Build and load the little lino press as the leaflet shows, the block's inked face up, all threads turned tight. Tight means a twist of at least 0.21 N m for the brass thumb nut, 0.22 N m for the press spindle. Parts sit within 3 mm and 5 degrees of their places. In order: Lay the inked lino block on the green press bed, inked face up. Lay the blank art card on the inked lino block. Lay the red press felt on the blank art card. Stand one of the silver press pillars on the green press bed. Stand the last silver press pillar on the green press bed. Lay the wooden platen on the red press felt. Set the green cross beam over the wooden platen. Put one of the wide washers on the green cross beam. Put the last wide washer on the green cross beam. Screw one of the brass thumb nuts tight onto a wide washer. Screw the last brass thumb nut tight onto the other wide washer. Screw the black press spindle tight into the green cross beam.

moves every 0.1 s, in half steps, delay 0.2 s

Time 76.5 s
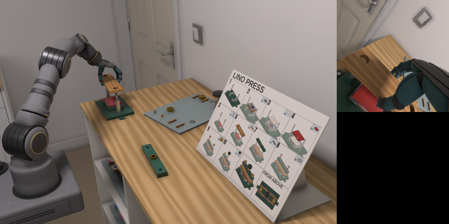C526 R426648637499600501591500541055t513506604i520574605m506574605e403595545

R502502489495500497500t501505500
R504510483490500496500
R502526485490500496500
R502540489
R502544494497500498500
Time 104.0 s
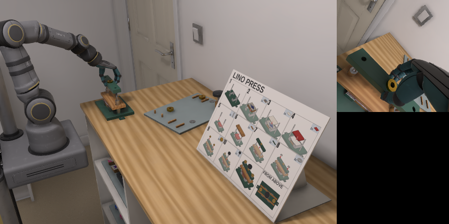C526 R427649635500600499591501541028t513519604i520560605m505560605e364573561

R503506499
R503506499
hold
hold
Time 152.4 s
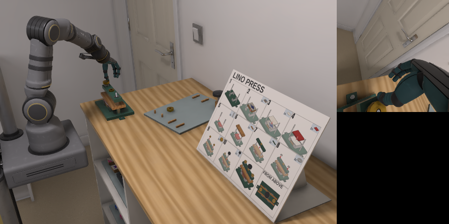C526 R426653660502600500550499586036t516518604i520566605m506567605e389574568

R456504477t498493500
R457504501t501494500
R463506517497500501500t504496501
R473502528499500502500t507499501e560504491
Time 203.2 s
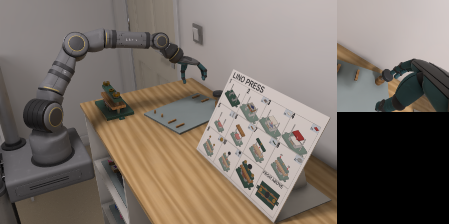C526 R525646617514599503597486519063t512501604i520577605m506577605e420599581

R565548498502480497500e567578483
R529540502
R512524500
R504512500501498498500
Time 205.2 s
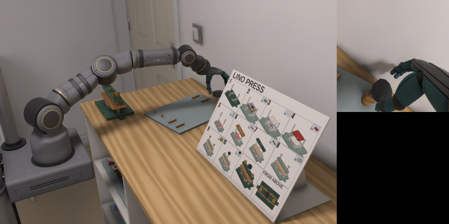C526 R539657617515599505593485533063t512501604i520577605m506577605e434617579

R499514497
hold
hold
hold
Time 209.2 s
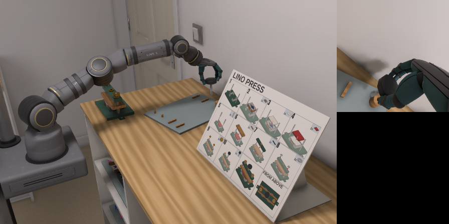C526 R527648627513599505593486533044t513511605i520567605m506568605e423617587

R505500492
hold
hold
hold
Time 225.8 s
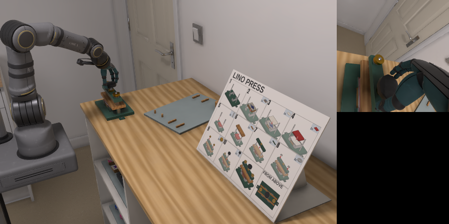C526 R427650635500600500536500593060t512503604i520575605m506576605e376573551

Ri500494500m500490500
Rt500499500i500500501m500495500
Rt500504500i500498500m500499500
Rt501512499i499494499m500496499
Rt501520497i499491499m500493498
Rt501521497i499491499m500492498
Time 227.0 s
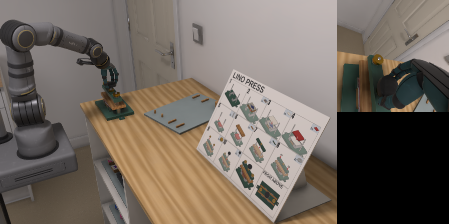C526 R427650635500600500544500590042t512510605i520565605m505565605e375573552

R503500499500548500500
R503500499500548500500e497500505
R503500499500546500500
R503498499500534500500
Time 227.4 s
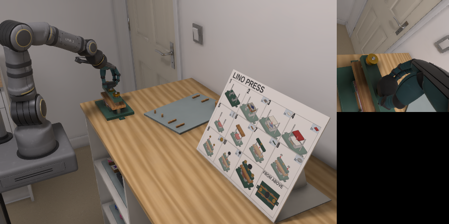C526 R427650635500600499565500576042t512510605i520565605m505565605e373573552

hold
Rt503521496i499490498
hold
R503500499
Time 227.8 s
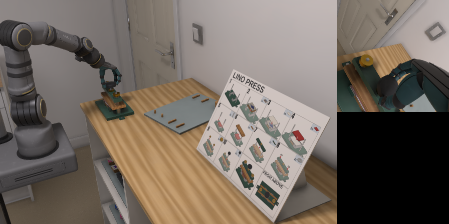C526 R427650635500600499577500563042t512510605i520565605m505565605e373573553

hold
R503500499500502500500
R503500499500518500500
R503500499500534500500
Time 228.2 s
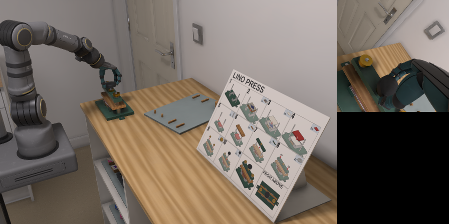C526 R427650635500600499578500563042t512510604i520565605m505565605e373573553

R503500499500546500500e503500518
R503498499500550500500
R503498499501538498500
hold
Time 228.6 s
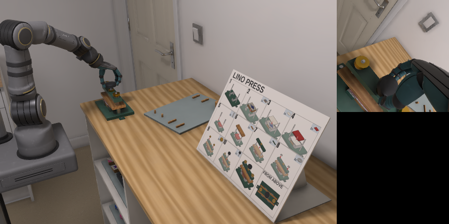C526 R427650635500600499589501546042t512510604i520565605m505565605e373573556

hold
hold
hold
hold
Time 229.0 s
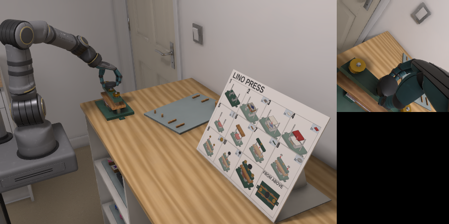C526 R427650635501600500593500537042t512510604i520565605m505565605e373573557

R503500499500516500500
R503500499500534500500
R503500499500546500500
R503498499500550500500
R503498499500538500500
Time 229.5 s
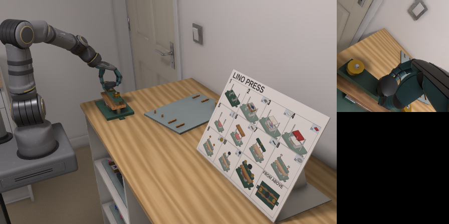C526 R427650635500600499597500524042t512510604i520565605m505565605e372573560

hold
hold
hold
hold
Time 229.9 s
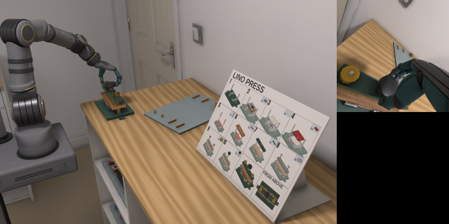C526 R427650635500600499600500508042t512510604i520565605m505565605e371573564

hold
R504500498500516500500
R504500498500534500500t504521497
R504500498500548500500e476510549
R504498498500550500500
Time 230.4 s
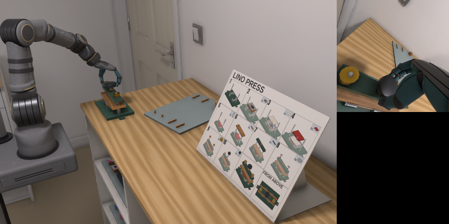C526 R427650635500600499600500501042t512510604i520565605m505565605e370573566

R501498498500538500500e470512543
hold
hold
hold
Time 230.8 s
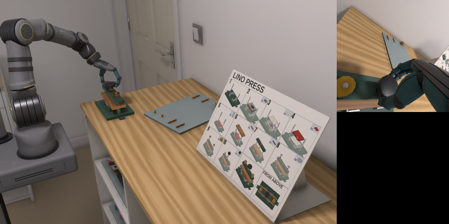C526 R427650635500600499598500479042t512510605i520565605m505565605e367575573

hold
hold
R503500499500516500500
R504498498500528500500e480512535
R503498499500540500500
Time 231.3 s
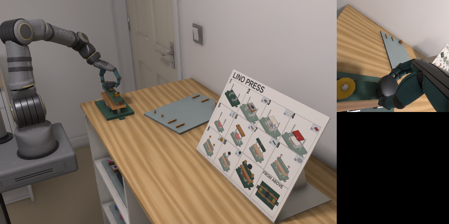C526 R427650635500600499597500477042t512510605i520565605m505565605e366576574

R501498498500542500500
R501498498500532500500t506521496i498490499m500491497
hold
hold
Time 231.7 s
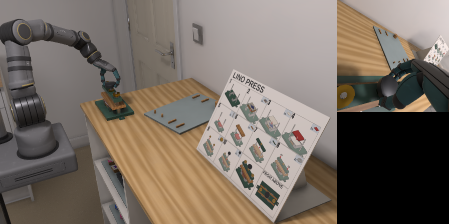C526 R427650635500600499591500459042t510510604i521565605m506566605e363578580

hold
Rt508521496m499490497
hold
hold
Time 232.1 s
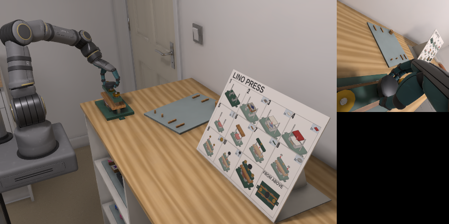C526 R427650635500600499589500455042t510511604i521565606m506566605e362579581

Rt509521496
R502498497
R503496495
hold
hold
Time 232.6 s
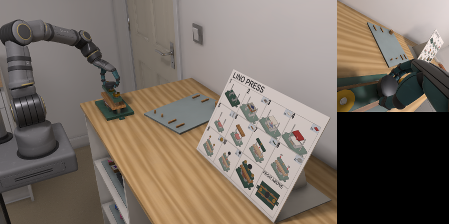C526 R427650635500600499589500455042t511510604i521565606m506566605e362579581

hold
Rt505511499i499495499m500495499
Rt499500500i500501500m500500501
Rt500499500m500501500
Rt500499500i500502500m500502500
Rt500499500i500502500m500503500
R503500499t500498500i500503500m500503500
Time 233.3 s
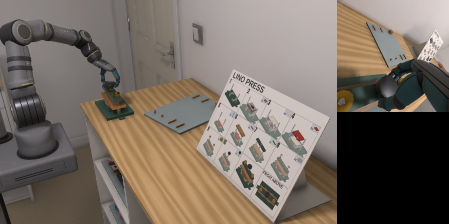C526 R427650634500600499589500454047t511507604i521567606m506567605e362578581

Rt501493500i500509500m500508500
Ri499509500m500508500
Rt501496500
Rt501500500
hold
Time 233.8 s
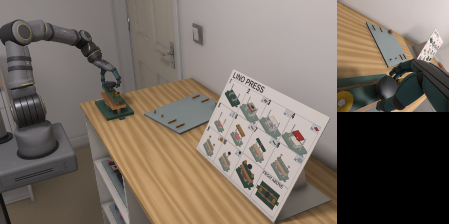C526 R427650634500600499589500454061t512501604i520576606m506575605e362579581

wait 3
R501500498
hold
hold
R501480498
R499458497502498501500
R488426493502490501500
R472402485500480500500
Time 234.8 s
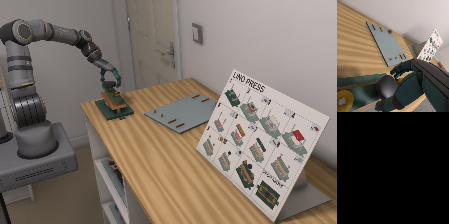C526 R427649634500600499589500454062t512502604i520577606m506576605e362578580

R456388477500468500500
R447388471500462500500
R453410473500466500500
R466436479500474500500
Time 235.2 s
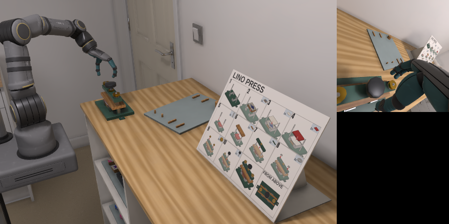C526 R422633632500600500594500465062t512502604i520577606m506576605e369573564

R480462487500484500500
R488478493
hold
hold
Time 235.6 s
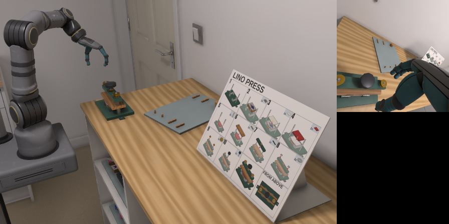C526 R416623629500600500598500478062t512502604i520577606m506576605e378573554

hold
hold
hold
hold
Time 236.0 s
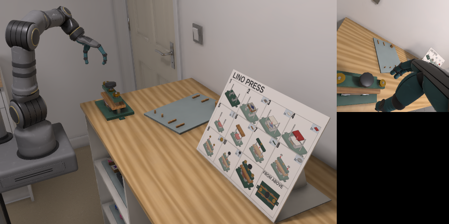C526 R416622629500600500598500479062t512502604i520577606m506576605e379573554

hold
hold
hold
hold
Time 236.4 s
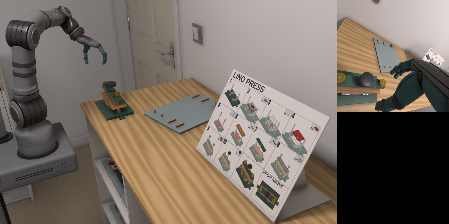C526 R416622629500600500598500479062t512502604i520577606m506576605e379573554

hold
hold
hold
hold
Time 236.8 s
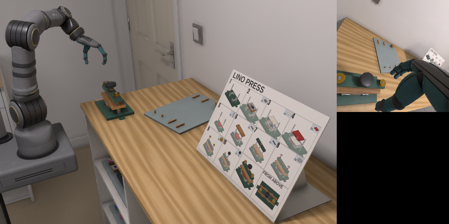C526 R416622629500600500598500479062t512502604i520577606m506576605e379573554

done
